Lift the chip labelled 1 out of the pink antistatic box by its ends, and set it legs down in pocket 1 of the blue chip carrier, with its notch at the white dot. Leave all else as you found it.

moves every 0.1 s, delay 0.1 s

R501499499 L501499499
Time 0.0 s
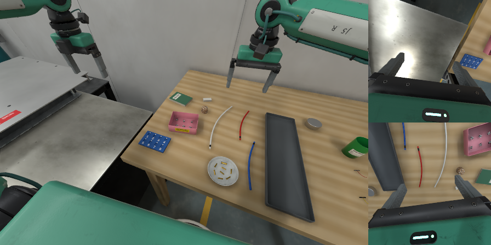C547 R555570352500600500404500526110e623527289 L417564369500600501596500473110e365510291

R495503499500504500500
R487508499500511500500
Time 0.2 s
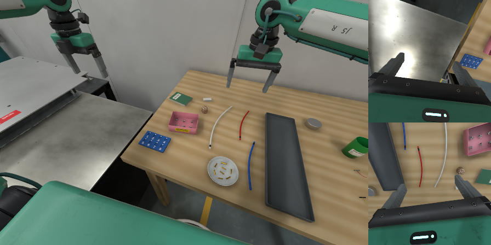C547 R555570353500600500404500527110e622527289 L417564369500600500596500473110e365510291

R476514500500521500500
R466520502501530500500
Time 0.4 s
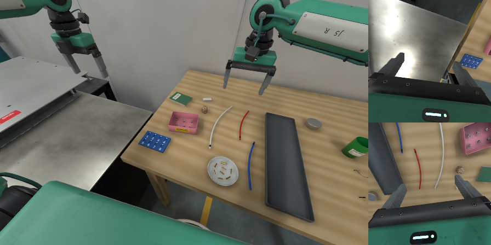C547 R551572353500600499407500537110e621527290 L417564369500600501596500473110e365510291

R460524502501534500500
R458525502500535501500e470501519
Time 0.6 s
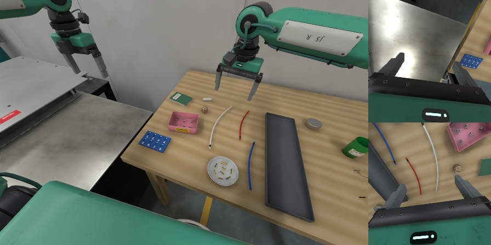C547 R543577354500600500419500558110e617528293 L417564369500600501596500473110e365510291

R457525502501537501500 L501498498
R457525502501537500500
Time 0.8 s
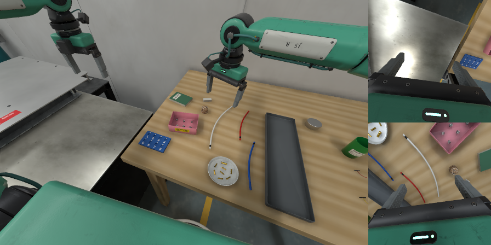C547 R536582354500600499432500573110e611528297 L417564369500600500596500473110e366510291

R457526502501537500500
R457526502501537501500
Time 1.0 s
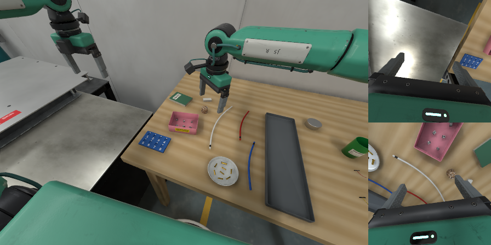C547 R525589355500600500460500592110e603528301 L417564369500600501596500473110e366510291

R459525502501536501500
R460524502501535501500e462506513
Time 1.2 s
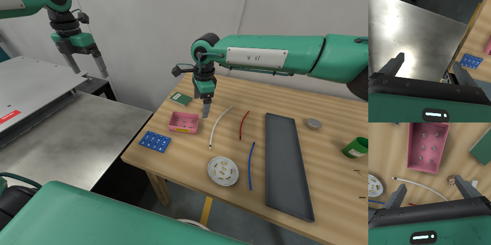C547 R516595356500600500487500599110e596530305 L418564369500600501596500473110e366510291

R467520501500529500500e466504510
R477513500500521500500
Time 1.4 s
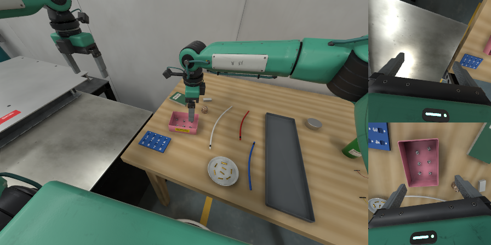C547 R509599356500600500506500600110e588531308 L418564369500600500596500473110e366510291

R488506500501511501500
R496502499501504501500
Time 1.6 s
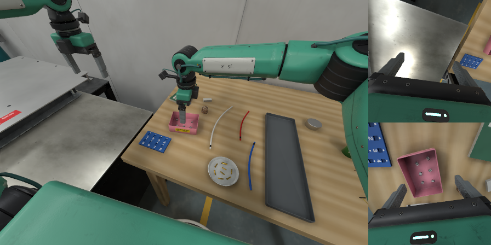C548 R504602357501600499523500597110e583531309 L418564369500600501596500473110e366510291

hold
hold
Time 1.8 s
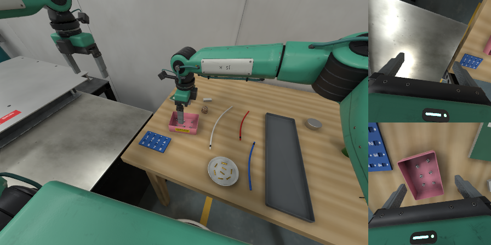C547 R502603357500600500527500596110e581532310 L418564369500600501596500473110e366510291

hold
hold
hold
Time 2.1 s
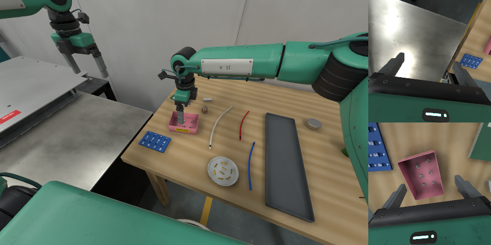C547 R502603357500600500526500596110e581532310 L418564369500600501596500473110e366510291

R502498498
hold
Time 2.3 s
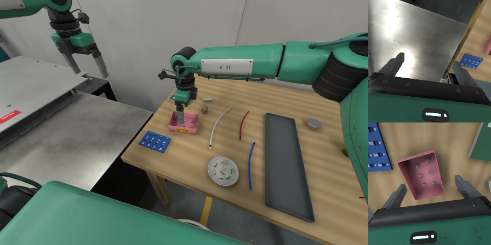C547 R502603357500600500526500596110e581532310 L418564369500600500596500473110e366510291

hold
R500499499500501500460
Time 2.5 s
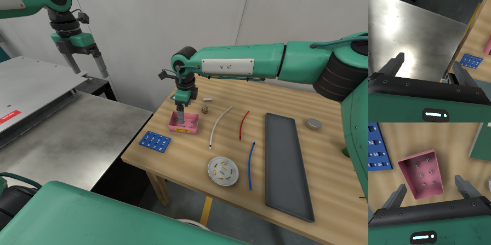C547 R503603357500600500526500596110e582532309 L418564369500600501596500473110e366510291

R499500499499508500460
R497502499498516501460
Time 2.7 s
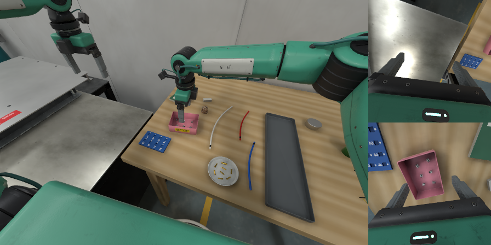C547 R502603357500600500527500596098e582532310 L418564369500600501596500473110e366510291

R495503500498525502460
R493504500497532502460
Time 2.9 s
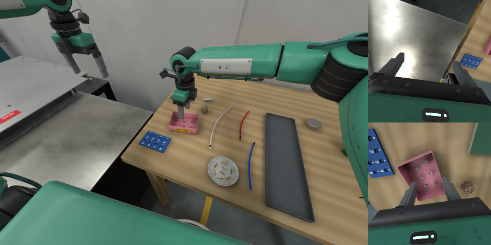C547 R501603357499600498542502591047e581532310 L418564369500600501596500473110e366510291

R491504500497535503477
R491504501497537504500
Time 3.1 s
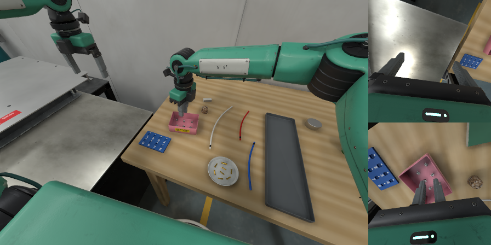C547 R500604357497600496563505577014e580532310 L418564369500600501596500473110e366510291

R492504501498536504500
R492504501498534504500e495498500
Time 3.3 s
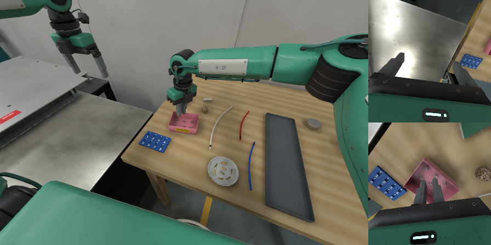C547 R498605358493600495582508557014e579533310 L418564369500600501596500473110e366510291

R494503500499526503500
R496501500499518502500
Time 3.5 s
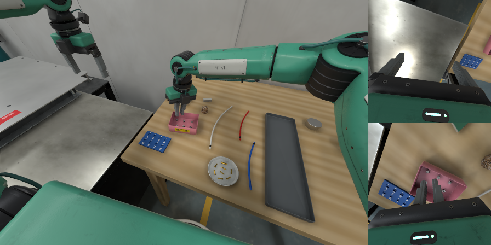C548 R496606358490599496591511541014e578532310 L418564369500600500596500473110e366510291

R498500500500509501500
hold
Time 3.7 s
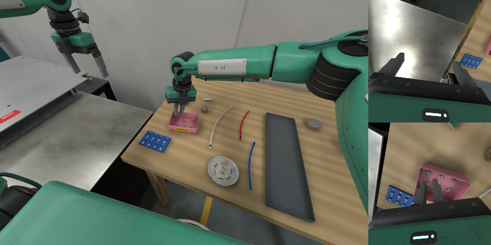C547 R495607358488599496596512526014e578531310 L418564369500600501596500473110e366510291

hold
hold
R500505498500499500500
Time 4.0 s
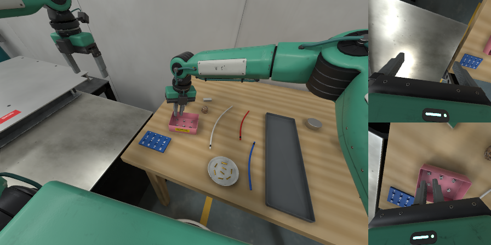C547 R495607359488599497596512525014e578531310 L418564369500600501596500473110e366510291

R499512498500498500500
R498517498
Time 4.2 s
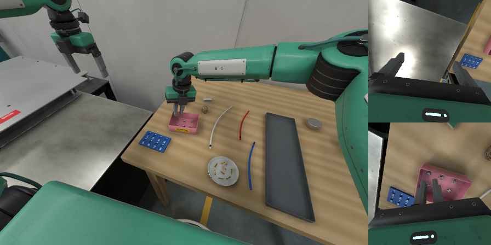C547 R495608359488599497596512525014e578532310 L418564369500600501596500473110e366510291

R499517498
R499514498
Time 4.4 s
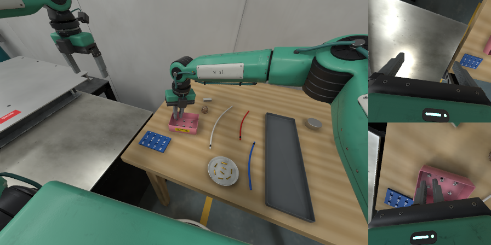C547 R494610358488599497596512526014e577534311 L418564369500600501596500473110e366510291

R499510498
R500506498501500498500
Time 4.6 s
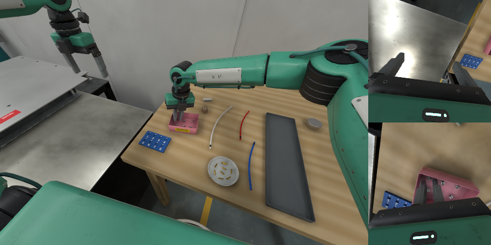C548 R494614358488599497596512527014e577536311 L418564369500600500596500473110e366510291

R501502499502500495500
R501500499502500492500
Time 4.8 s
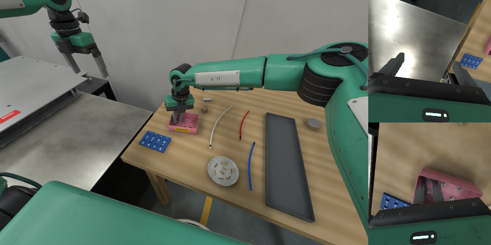C548 R494617358489599497596511527014e576536312 L418564369500600501596500473110e366510291

R501499499502500491500
R501498500502500494500
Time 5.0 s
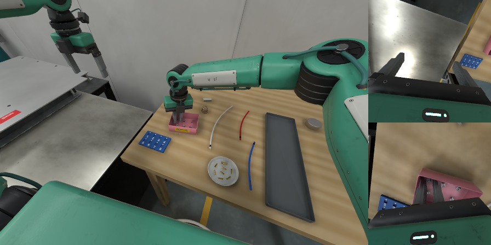C548 R494617358493600498596507527014e573535312 L418564369500600500596500473110e366510291

hold
R502499499
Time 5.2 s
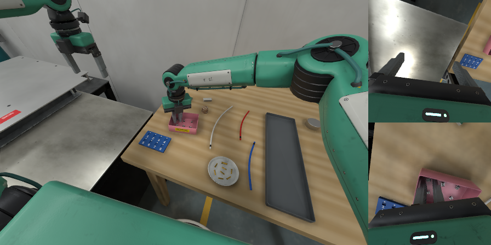C547 R494617358500600500596500527014e570533312 L418564369500600501596500473110e366510291

hold
R500499498500500500495
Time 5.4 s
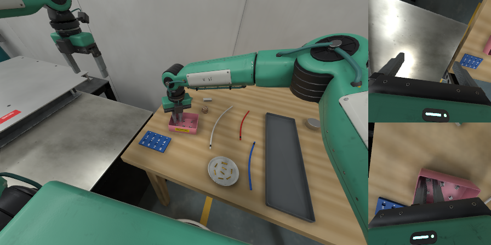C547 R494617358500600500596500527014e570533312 L418564369500600501596500473110e366510291

R500499498
hold
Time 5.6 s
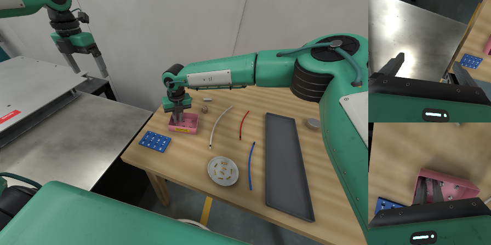C547 R494617358500600500596500527013e570533312 L418564369500600501596500473110e366510291

R501499499501500500497
hold
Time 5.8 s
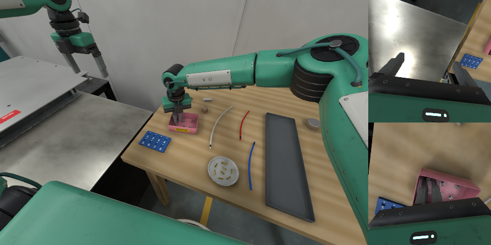C547 R494617358500600500596500527009e570533312 L418564369500600500596500473110e366510291

hold
hold
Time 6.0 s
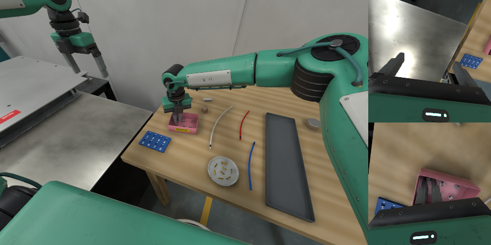C547 R494617358500600500596500527009e570533311 L418564369500600500596500473110e366510291

hold
R501493499
R501486499
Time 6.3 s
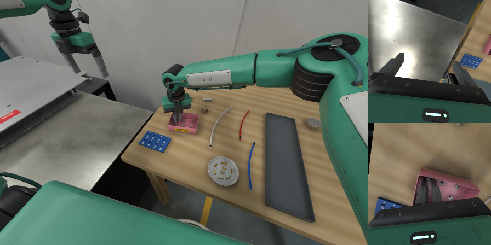C548 R494617358500600500596499527009e570533311 L418564369500600500596500473110e366510291

R500475499
R499467498500498500500
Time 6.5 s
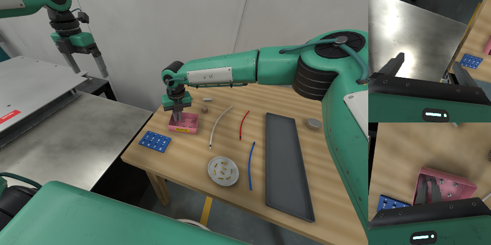C548 R494613358500600500596500527009e570532311 L418564369500600500596500473110e366510291

R490471491499487500500
R478482482499475500500
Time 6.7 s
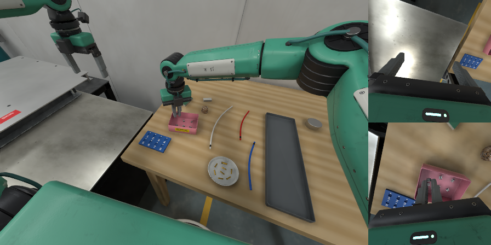C547 R493606358500600500595500530009e571528310 L418564369500600501596500473110e366510291

R469496476500468500500
R466505474500466500500
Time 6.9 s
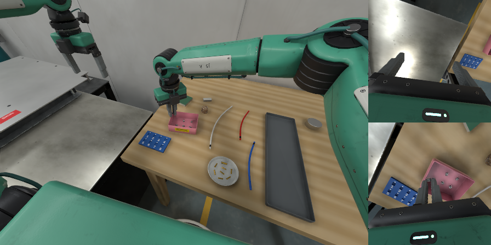C547 R488603354500600500587500550009e568527310 L418564369500600501596500473110e366510291

R465509472500466500500
R467509473500468500500
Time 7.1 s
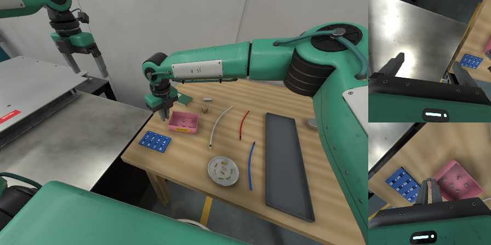C547 R480605348500600500571500570009e564529311 L418564369500600500596500473110e366510291

R471510477500472500500
R479510483500478501500
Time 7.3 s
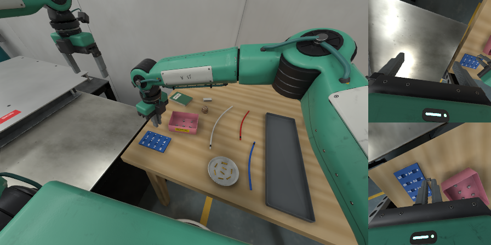C547 R473607343501600500553500585009e559531311 L418564369500600501596500473110e366510291

R486511488500486501500
R492511492500493500500
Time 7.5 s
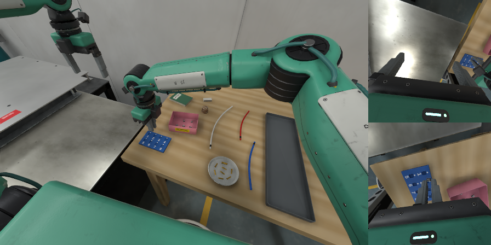C547 R470609340500600500542500591009e556533312 L418564369500600501596500473110e366510291

R496510495
R499507498
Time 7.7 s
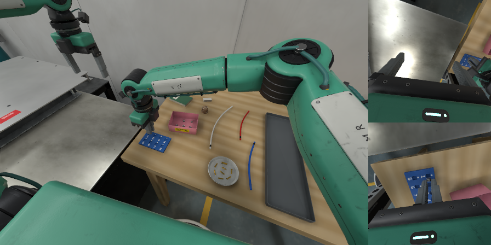C547 R467612339500600500536500593009e554535312 L418564369500600500596500473110e366510291

R501503499500500501500
R501500499
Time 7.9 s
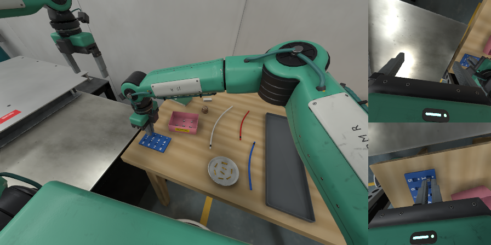C547 R467614339500600500537500593009e554536312 L418564369500600500596500473110e366510291

hold
hold
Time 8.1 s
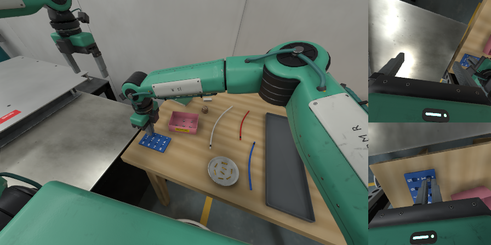C547 R467614339500600500536500593009e554536312 L418564369500600501596500473110e366510291

hold
R501501498
R501504498
R501504498
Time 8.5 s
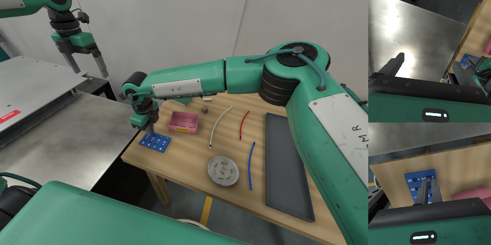C547 R467614338500600500536500593009e554536312 L418564369500600501596500473110e366510291

R501503499
R501502499
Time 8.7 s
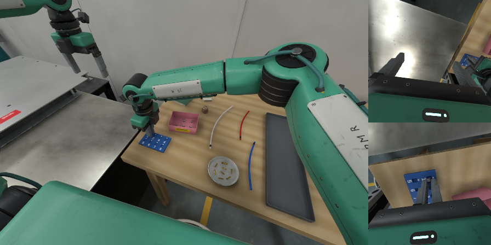C547 R467615338500600500536500593009e554537312 L418564369500600501596500473110e366510291

R501502499
hold
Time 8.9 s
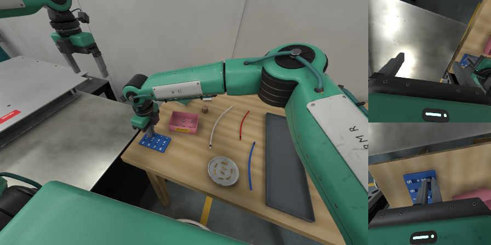C547 R467616338500600500536500593009e554537312 L418564369500600501596500473110e366510291

R500500499
hold
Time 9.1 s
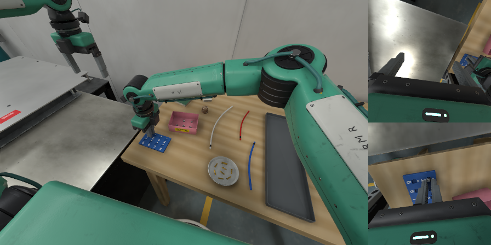C547 R467616338500600500536500593009e554538312 L418564369500600500596500473110e366510291

hold
R501499499501500499517
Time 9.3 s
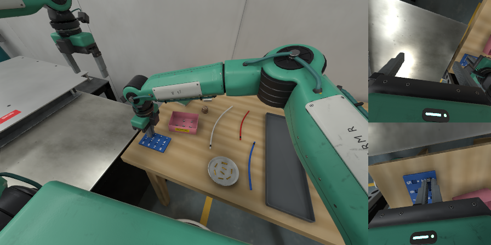C547 R467617338500600500536500593009e554538313 L418564369500600500596500473110e366510291

hold
R501499498500500500500
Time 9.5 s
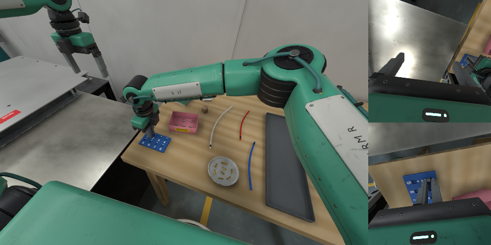C547 R467617338500600500536500593009e554537312 L418564369500600500596500473110e366510291

hold
hold
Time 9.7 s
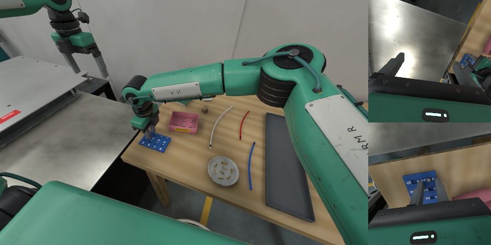C547 R467617338500600500536500593026e554537312 L418564369500600501596500473110e366510291

R500495499
R500489499e498493498
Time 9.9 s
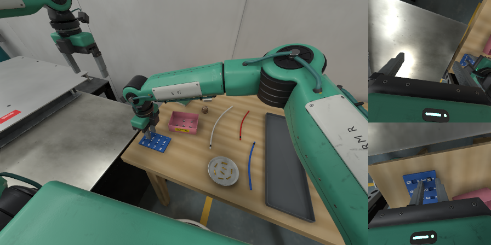C547 R467617338500600500536500593026e554537312 L418564369500600501596500473110e366510291

R501476499
R501464499
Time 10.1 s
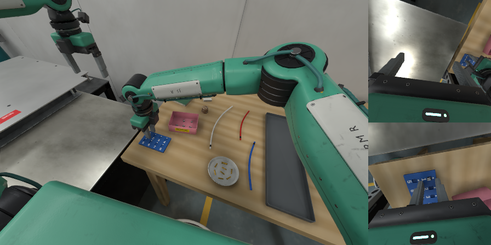C547 R467615338500600500536500593026e554536312 L418564369500600500596500473110e366510291

R501457499
R501457499
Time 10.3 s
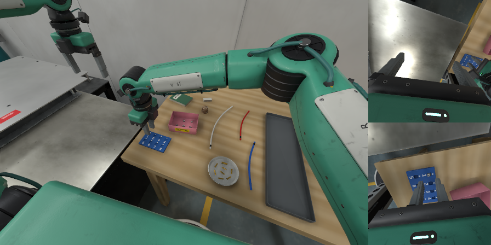C547 R467607338500600500536500593026e554532311 L418564369500600500596500473110e366510291

R500465499
R500475499500501500500
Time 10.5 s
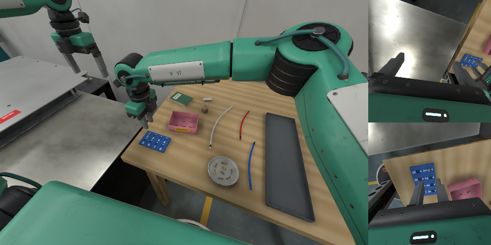C547 R467598338500600500536500593026e555528310 L418564369500600501596500473110e366510291

R501486499
hold
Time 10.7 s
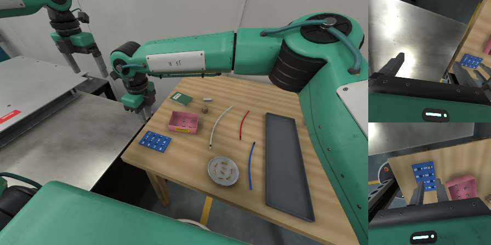C547 R467593338500600500537500593026e555525309 L418564369500600501596500473110e366510291

hold
hold
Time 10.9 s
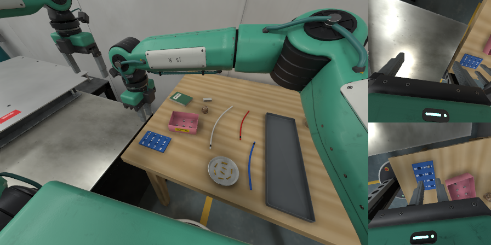C547 R467591338500600500537500593026e555524309 L418564369500600500596500473110e366510291

hold
hold
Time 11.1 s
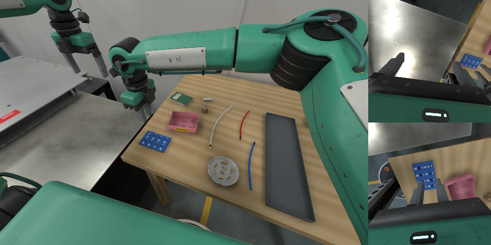C547 R467591338500600500537500593026e555524309 L418564369500600500596500473110e366510291

hold
hold
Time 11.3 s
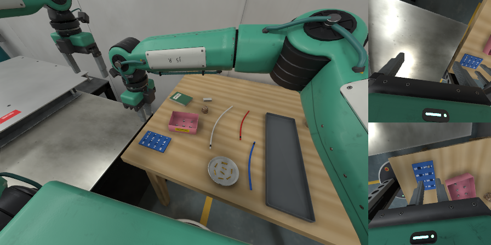C547 R467592338500600500537500593026e555524309 L418564369500600500596500473110e366510291

hold
hold
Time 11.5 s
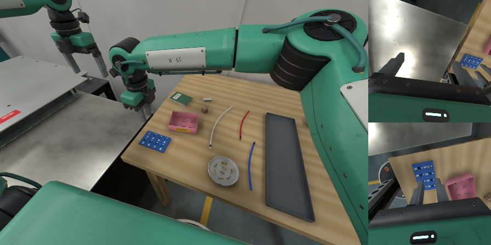C547 R467592338500600500537500593026e555524309 L418564369500600501596500473110e366510291

hold
hold
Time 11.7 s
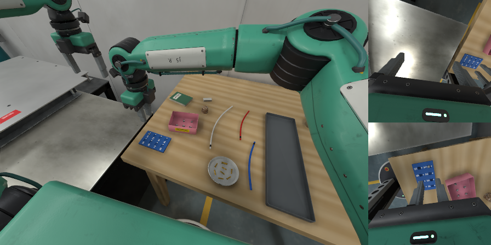C547 R467592338500600500537500593026e555524309 L418564369500600501596500473110e366510291

done
